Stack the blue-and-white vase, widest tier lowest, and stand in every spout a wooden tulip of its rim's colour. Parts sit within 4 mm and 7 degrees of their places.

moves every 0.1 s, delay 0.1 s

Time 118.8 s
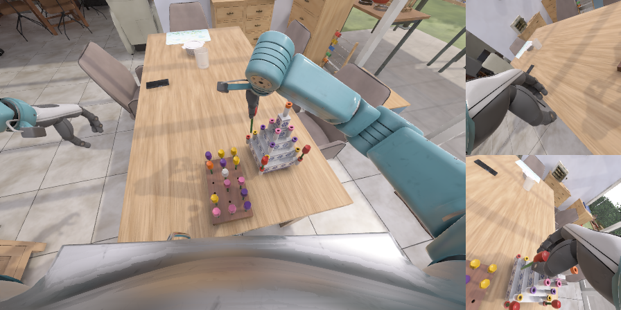C557 R513586352501600500514500599020t516527625i522563625m504563625e574565308 L394590326500600500494500400041t515481624i521425626m504425625e362536236 E498557

R504523534501519500500
R503528532501519500500
R503534528500517500500
R502538523500515500500
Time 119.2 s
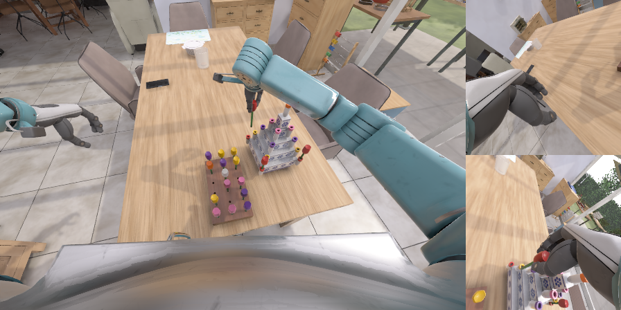C557 R515595366501600500542500591020t516527625i522562625m504563625e566565309 L394590326500600500494500400041t515481624i521425626m504425625e362536236 E498557

R501537515501512500500
R500533507501509500500
R500524502
R500516500500502500500
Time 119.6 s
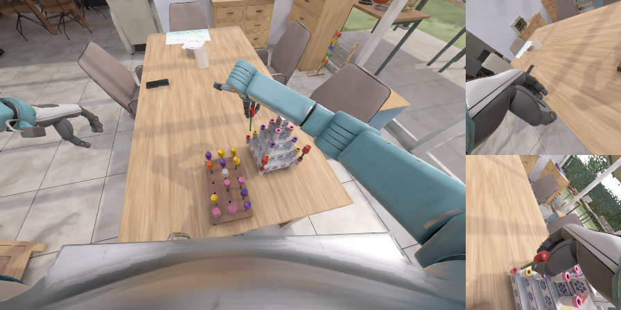C557 R515610374501600500558500581020t516527625i522562625m504563625e558569308 L394590326500600500494500400041t515481624i521425626m504425625e362536236 E498557

R499509499
hold
R500501500
hold
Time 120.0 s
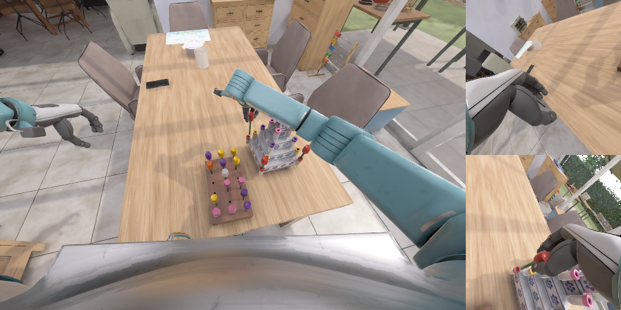C557 R515615374501600500560500580020t516527625i522562625m504563625e557571307 L394590326500600500494500400041t515481624i521425626m504425625e362536236 E498557

hold
hold
R500501500501500502500
R501503500502500503500
R502506500502500503500
